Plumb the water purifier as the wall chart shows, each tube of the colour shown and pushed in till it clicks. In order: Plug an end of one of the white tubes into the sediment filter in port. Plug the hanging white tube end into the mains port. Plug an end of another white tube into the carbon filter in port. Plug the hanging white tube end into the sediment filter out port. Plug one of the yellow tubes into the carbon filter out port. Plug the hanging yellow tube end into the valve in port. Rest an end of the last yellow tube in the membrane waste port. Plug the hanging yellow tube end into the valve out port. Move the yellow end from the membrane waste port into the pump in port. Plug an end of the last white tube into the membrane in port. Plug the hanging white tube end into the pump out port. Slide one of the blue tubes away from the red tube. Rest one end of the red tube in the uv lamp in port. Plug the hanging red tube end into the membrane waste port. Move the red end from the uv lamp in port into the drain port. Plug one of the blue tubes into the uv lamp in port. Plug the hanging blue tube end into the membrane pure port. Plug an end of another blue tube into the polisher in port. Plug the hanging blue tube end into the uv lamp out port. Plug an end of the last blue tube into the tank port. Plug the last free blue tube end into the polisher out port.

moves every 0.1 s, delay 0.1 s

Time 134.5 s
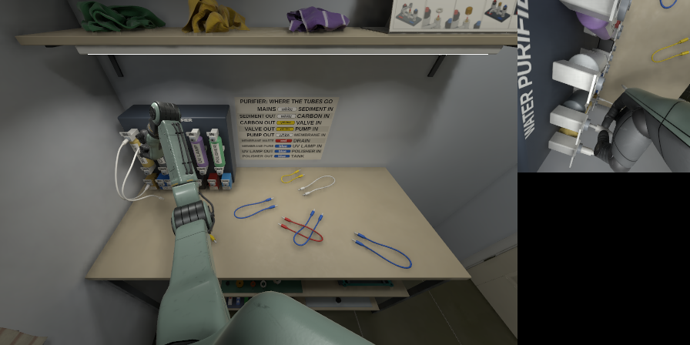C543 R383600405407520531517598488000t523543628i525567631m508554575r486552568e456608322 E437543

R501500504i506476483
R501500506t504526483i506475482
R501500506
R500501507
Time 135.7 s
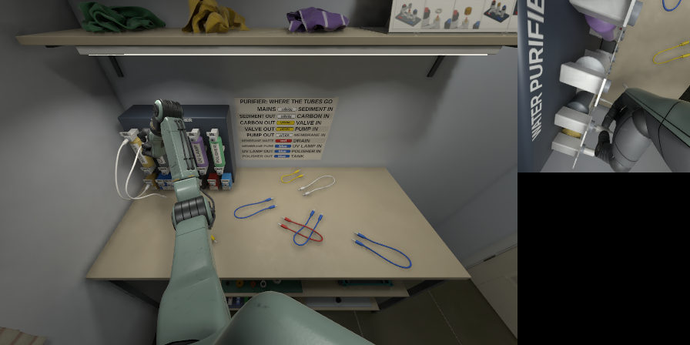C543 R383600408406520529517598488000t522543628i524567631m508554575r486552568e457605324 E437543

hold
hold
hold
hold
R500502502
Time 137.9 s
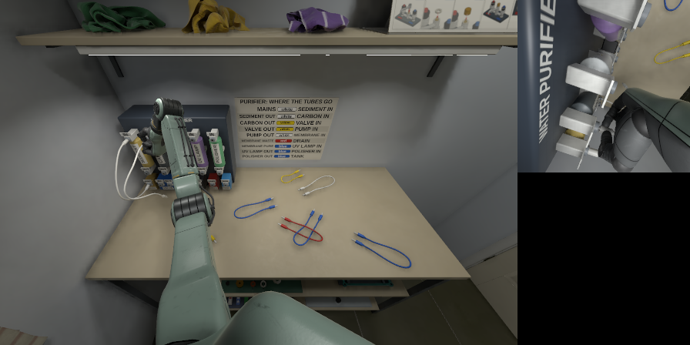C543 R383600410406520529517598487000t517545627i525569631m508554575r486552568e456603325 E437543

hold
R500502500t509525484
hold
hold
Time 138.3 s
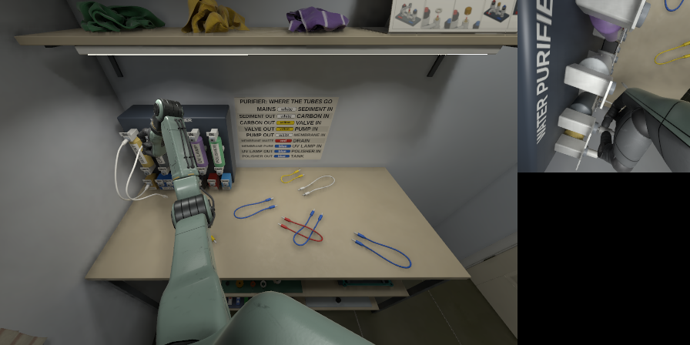C543 R383600409406520529517598488000t518544628i525568631m508554575r486552568e456604324 E437543

hold
R500502501
hold
hold
R500500500
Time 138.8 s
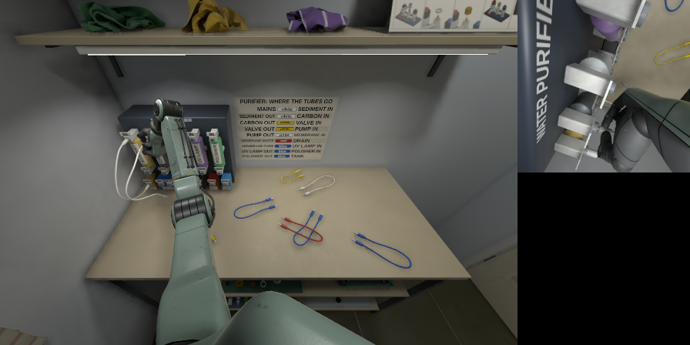C543 R383600409406520529517598488000t518544628i525568631m508554575r486552568e456604324 E437543

hold
R499501500500500500500
hold
R500500500
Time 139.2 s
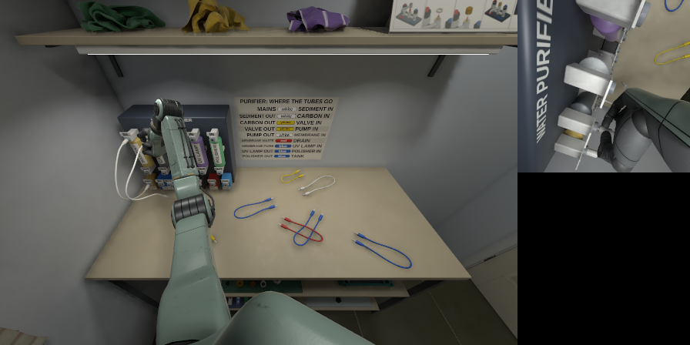C543 R383600409406520529517598488000t518544628i525568631m508554575r486552568e456604324 E437543

hold
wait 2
Rt506518489i504481488
R500501501t502506497i501494497
R500502501t500499500i501500500
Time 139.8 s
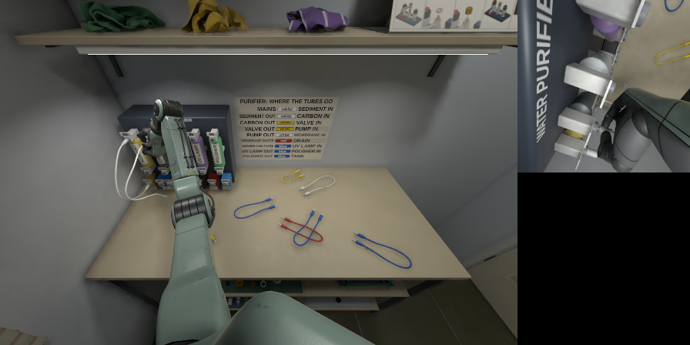C543 R383600409406520529517598488000t518544628i524568631m508554575r486552568e456604324 E437543

Ri500501500
Rt501500500i500501500
Rt501500500i500501500
Rt501497500i500503500
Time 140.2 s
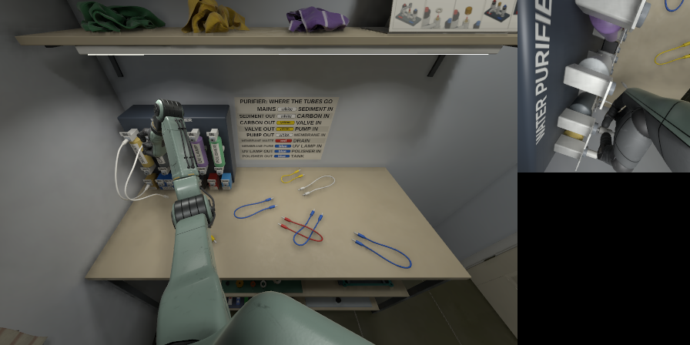C543 R383601409406520529517598488001t517542628i525570631m508554575r486552568e456604324 E437543

Rt503493500i499508499m500499505r500498504
Rt505493500i499507499m500499507r500499506
Rt504496501i499503500m500500507r500499506
Rt502500501m500500507r500499507
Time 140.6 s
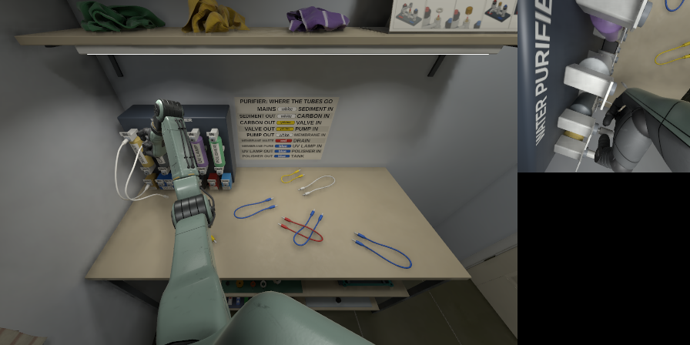C543 R383601409406520529517598488010t520536628i524576631m508553580r487550571e457604324 E437543

Ri500499500m500500506
R500499499t500502500m500499505r500499504
R500500495
R499500491m500500502
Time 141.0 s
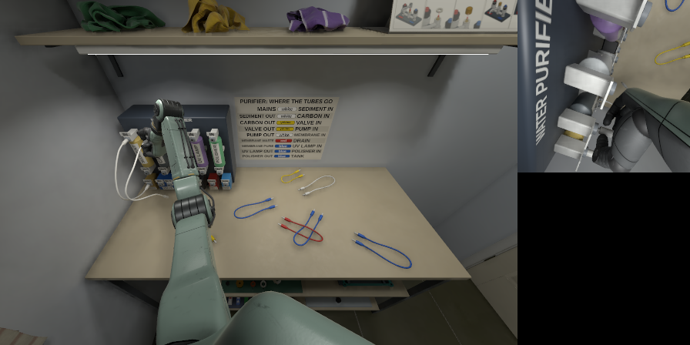C543 R383601409406520529517598488010t522536629i524576631m508553588r487549578e457604324 E437543

R499500489r500500501
R499499489
R499499490
R499500492
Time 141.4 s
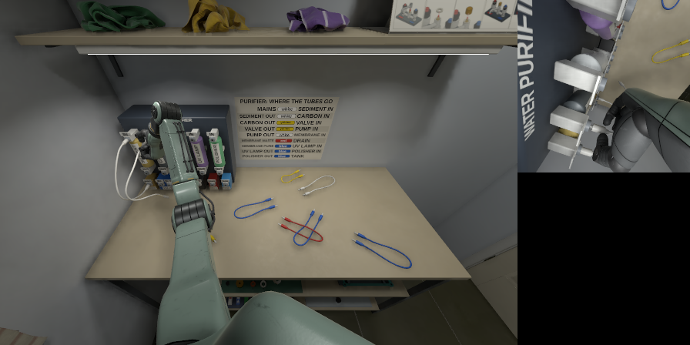C543 R383601405406520529517598488009t522537629i524576631m508553589r487548580e456607322 E437543

R500500495
hold
hold
Rt500499500
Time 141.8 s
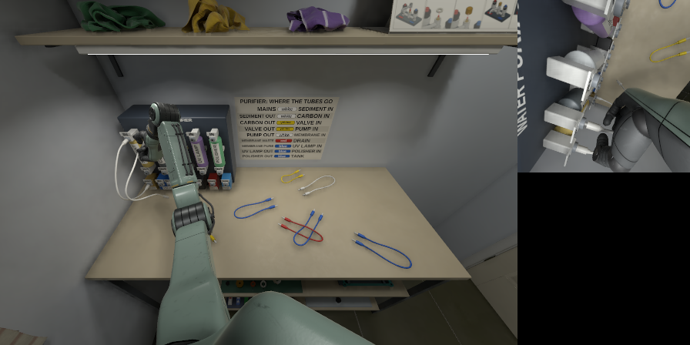C543 R383601403406520529517598488009t522537629i524576631m508553590r487549580e456609321 E437543

Rt500503500i500496500
Rt500504500i500495500
Ri500495500
Rt500502500i501495500
Rt500502500i501495500
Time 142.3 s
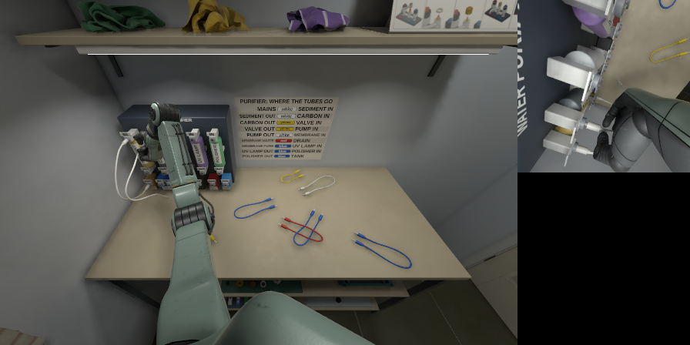C543 R383601403406520529517598488003t522540629i524572631m508553590r487549580e456609321 E437543

Rt500503500i501495500
Rt500504500i500495500
Rt500504500i500500499
Rt500504500i500501499
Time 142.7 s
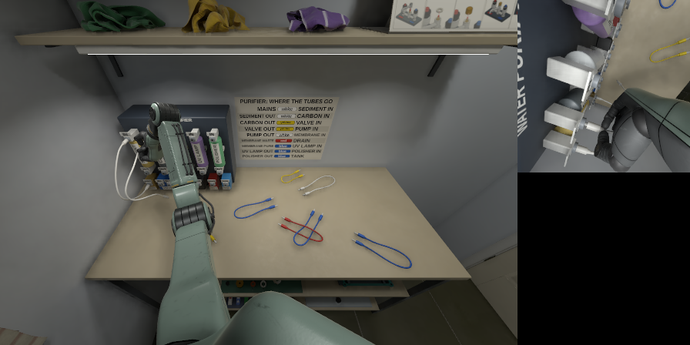C543 R383601403406520529517598488000t522543629i525566631m508553590r487549580e456609321 E437543

Rt501506497i502492496m500500499r500500499
Rt502515491i503482490m500500496r500500497
Rt504523484i505475483r500500496
Rt504525483i505475482m500500496r500500496
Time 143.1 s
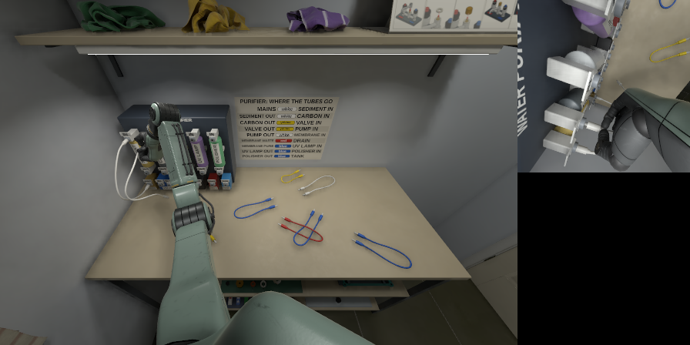C543 R383601403406520529517598488000t523546629i526566631m508553588r487549579e456609321 E437543

Rt504527482i505474481m500500496r500500497
Rm500500496r500500497
R500500501i506474481m500500496r500500497
Rt505527481m500500496r500501497
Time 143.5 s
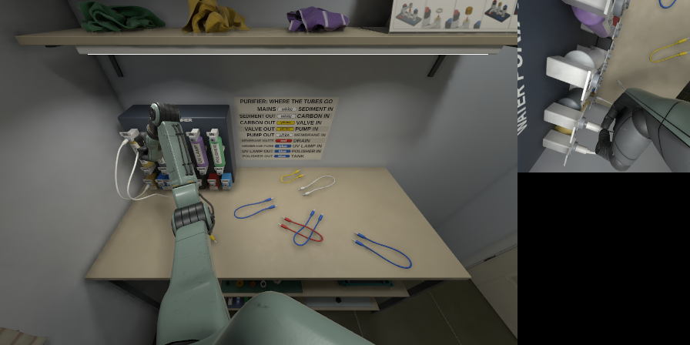C543 R383600402406520529517598488000t522546628i525564630m508553582r487549574e456609321 E437543

Rt505524484i505476483m500500496r500501497
R500500504t505522486i505479485r500501497
R500500508t504519488i504481487m500501499r500501498
R500499513t504517490i504483489
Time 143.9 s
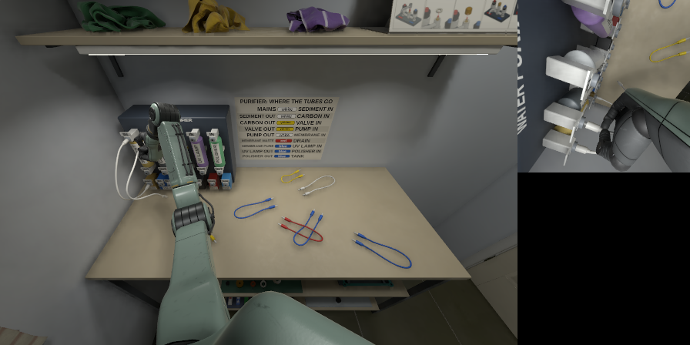C543 R382600403406520529517598488000t521547628i525563630m508553578r487550570e456609321 E437543

R501499517t504514492i503485492m500500501r500501501
R501499519t504515492i503484491m500499502r500500502
R501499519
R502500521t506516491i504482489
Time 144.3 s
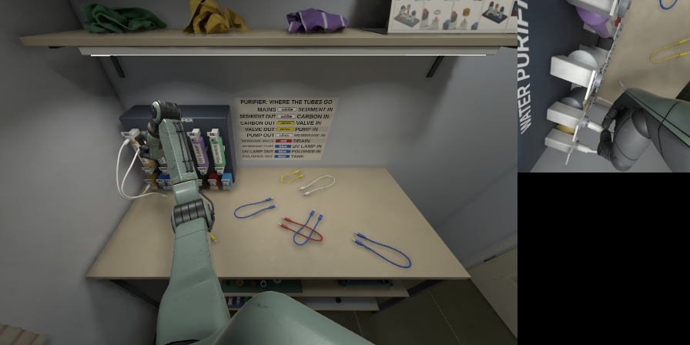C543 R382600405406520528517598488000t519547628i525565631m508553578r487551570e456607324 E437543

R502502522i504481489m500500501
R502503523
R502502523t506517490i504480488
R502501523500501500500i504479488
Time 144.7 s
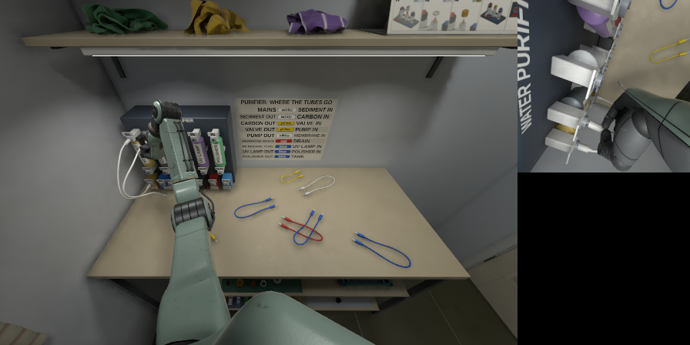C542 R382600407406520528517598488000t519548628i525566631m508553580r487550571e456606325 E437543

Ri504479487m500500499
Rt506518489i505478487
Rr500500499
Rt506519489i505477486
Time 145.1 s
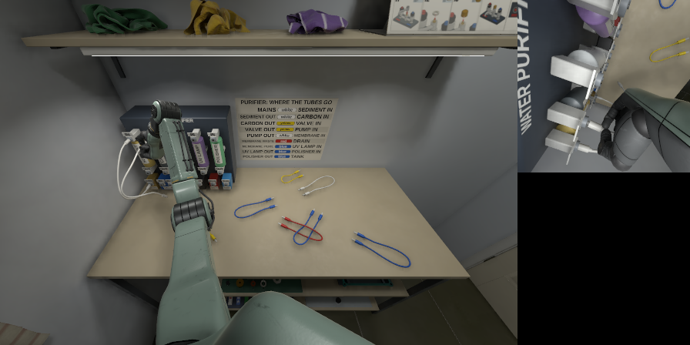C542 R382600406406520529517598487000t519548628i525566631m508553579r487550571e456606325 E437543

Rt506519488i505477485
Rt507520488i505476485
R504502523t507520487m500501499
R505502523t507521487i506475484
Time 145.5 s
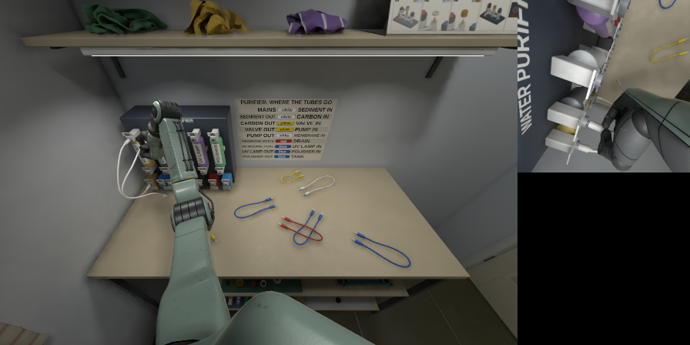C542 R382600406406520529517598487000t519548628i525566631m508553579r487550570e456606325 E437543

R506503523t507521486i506475483r500501499
R506502523t507522486m500500499
R507501523t507522485i506474482
R504502520t507523485
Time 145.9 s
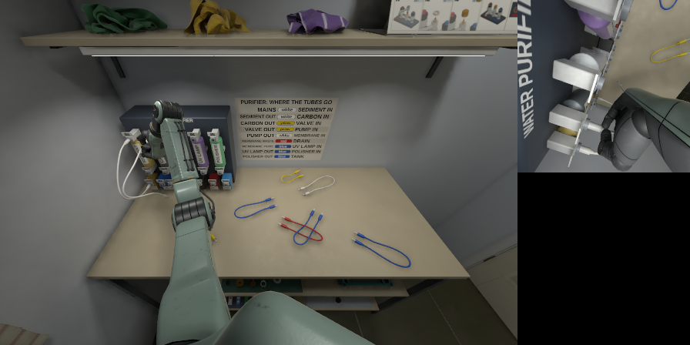C542 R383600407406520529517598487000t519548628i525566631m508554578r487551569e457606325 E437543

R503504520i506473481r500500499
R503503520t507524484m500500499
R503502520
R503501521t508524483i506472480
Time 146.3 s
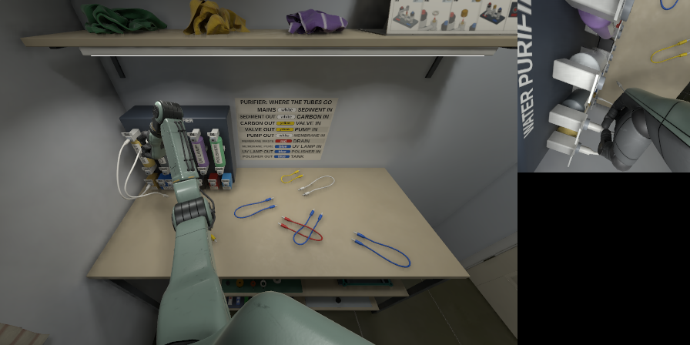C542 R383600407406520529517598488000t519548628i525566631m508554577r487551568e456606325 E437543

Rt508525483
Rt508525482i507471479
hold
Rm500500499r500500499
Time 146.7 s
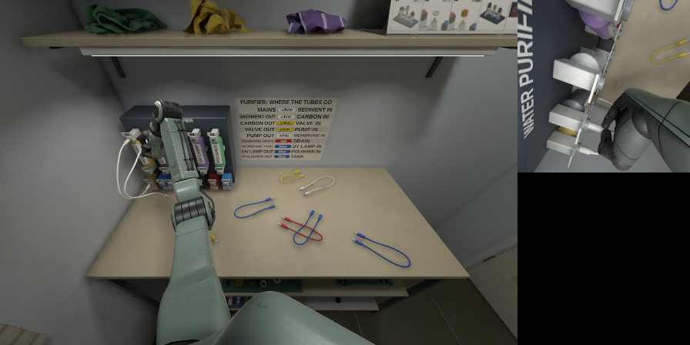C542 R383600407406520528517598487000t519548628i525566631m508554577r487551568e456606326 E437543

R503502517
R502502511
R501502505
R500502499
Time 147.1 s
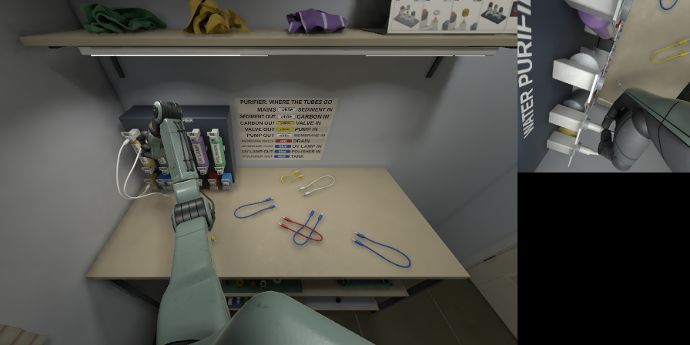C543 R383600406406520529517598488000t519548628i525566631m508554576r487551567e456607324 E437543

R500502496
R499501496500499500500t508526481
R498501497t508527481i507472478
R498500497
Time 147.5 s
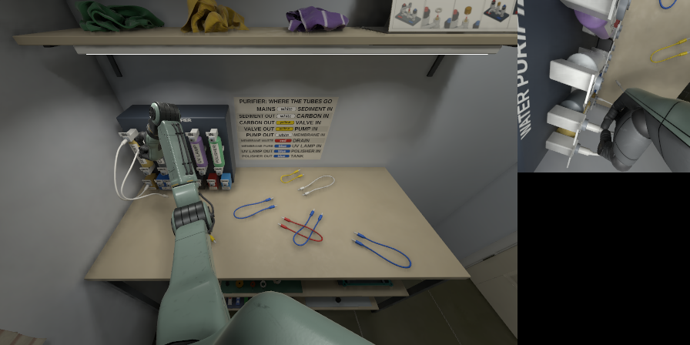C543 R382601403407520529517598488000t519547628i525564632m508554576r487551567e456609321 E437543

hold
hold
hold
R499499497
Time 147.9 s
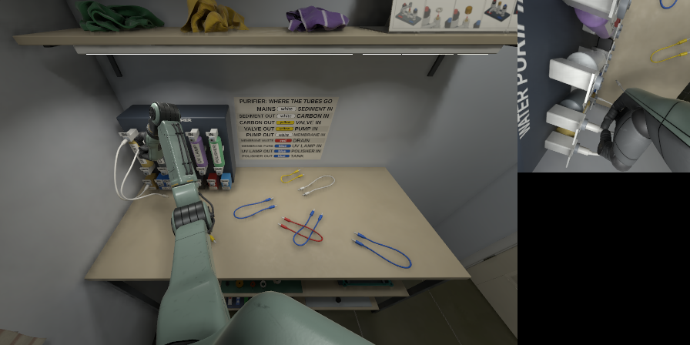C543 R382601403406520529517598488000t519547628i525564631m508554576r487551567e456608321 E437543

hold
R499499497
R500499498
hold
R500499499
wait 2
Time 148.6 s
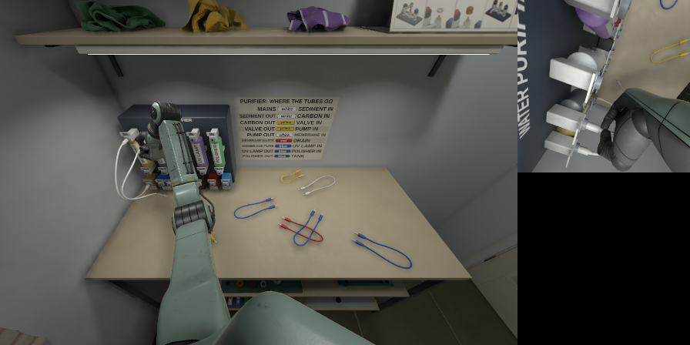C543 R383601404406520529517598488000t519547628i525564632m508554576r487551567e456608321 E437543

hold
R500499499
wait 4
Rt507524484i506476481m500500501r500500501
R500500498t505510493i502491491m500499506r500498505
Rt504492500i499510498m500498509r500499506
Rt503485500i498517499m500499507r500497509
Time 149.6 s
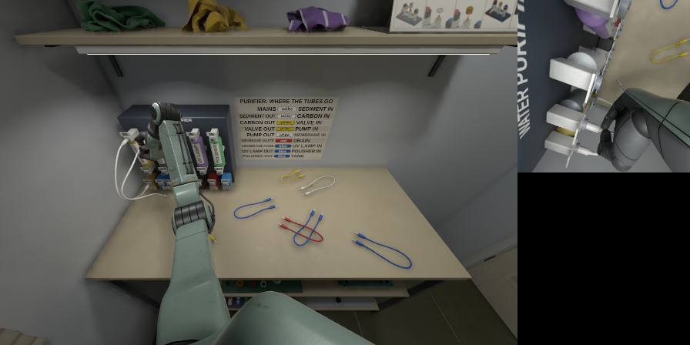C543 R383601403406520529517598488000t519547628i525565630m508553580r487550571e456608321 E437543

R500499498t503483502i498518501m500500504r500498508
Rt501489501i499509501m499501506r500499506
Rt500497500i500502500
Rt500501500i500499500
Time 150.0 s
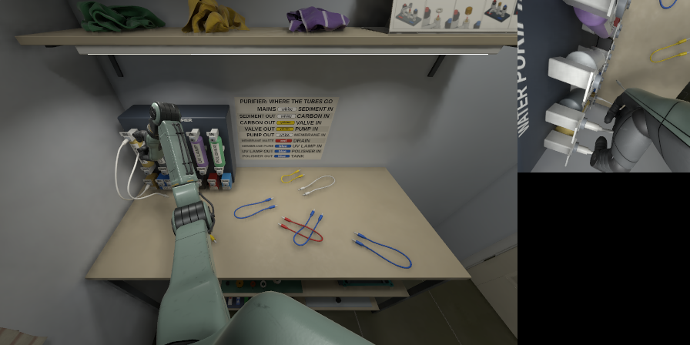C543 R383600403406520529517598488018t523530629i523582630m508552588r487548580e456608321 E437543

hold
Rt500501500
R503500499
R507499498
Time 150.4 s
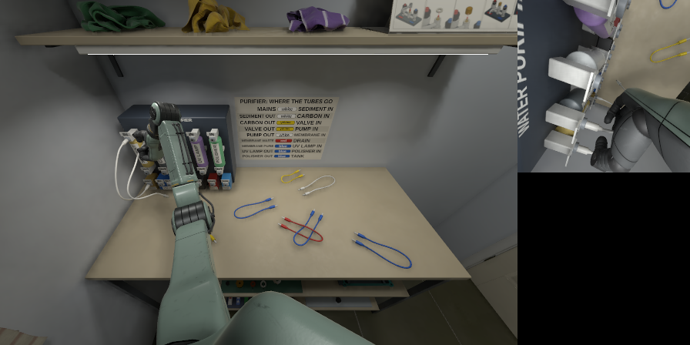C543 R383600403406520529517598488017t522531629i523582630m508553590r487548580e456608321 E437543

R513502494499501501500
R518508487497501503500
R520521479494502505500
R519534472492503507500
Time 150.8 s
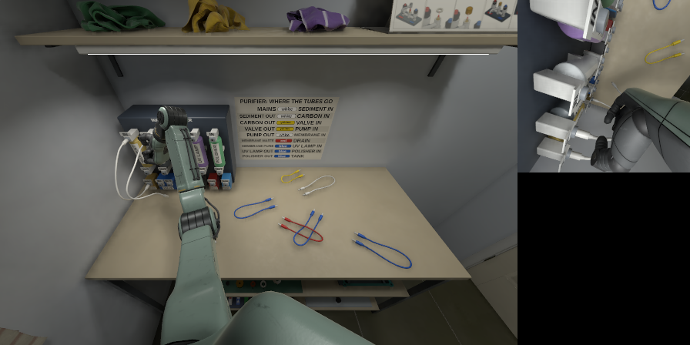C543 R389603399406518530514598485016t522532629i523581630m508553590r487548580e459613320 E437543

R515545467490504508500
R510550466489504509500
R507552467489504509500
R506553468489504508500
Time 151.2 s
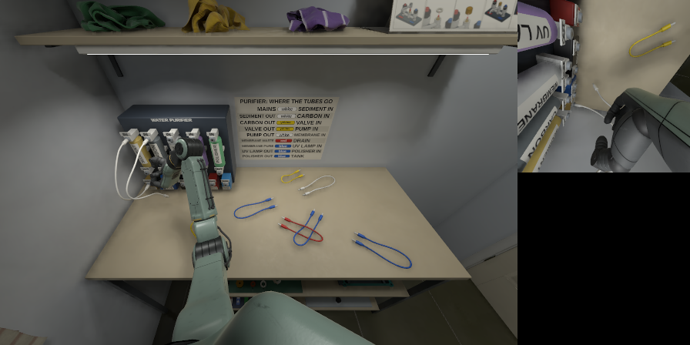C543 R395625383407511535499595467016t522532629i523581630m508553590r487548580e469638303 E437543

R505553468490504508500
R504553468490504508500
R503552469490504508500
R503550470490504508500
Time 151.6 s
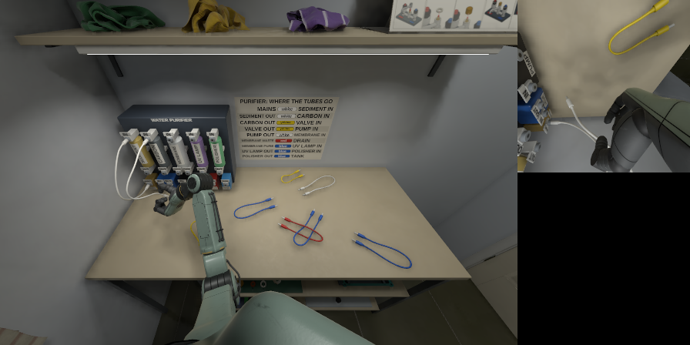C543 R397646371408506539486588455016t522532629i523581630m508553590r487548580e474650288 E437543

R503542474492504506500
R502529482495503504500
R501516490497501502500
hold
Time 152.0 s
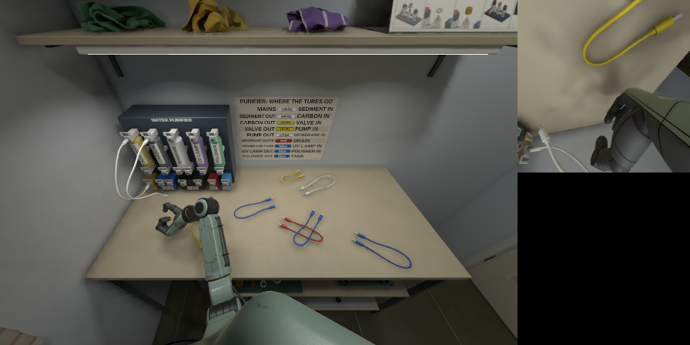C543 R398662362410502544476582448016t522532629i523581630m508553590r487548580e479659272 E437543

R500501500
R500500500
hold
hold
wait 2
